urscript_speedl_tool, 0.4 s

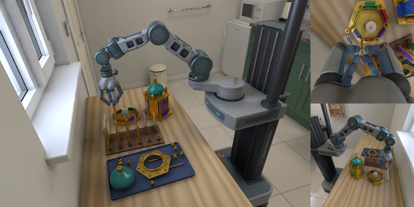R -278 577 955, 0 100 0, 48 0 -88, 23, tips 0 -21 157, 21 0 157, 0 21 157, -21 0 157. Base. Camera 730, -4 54 84, 100 7 0

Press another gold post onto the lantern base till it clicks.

speedl(in_tool([0.023, 0.150, -0.052, 0.00, -0.01, -0.21]), a=5)
rq_move(218)
set_thumb([0.000, 0.000, 0.000])
set_index([0.000, 0.000, 0.000])
set_middle([0.000, 0.000, 0.000])
set_ring([0.000, 0.000, 0.000])
set_base([0.000, 0.000, 0.000])
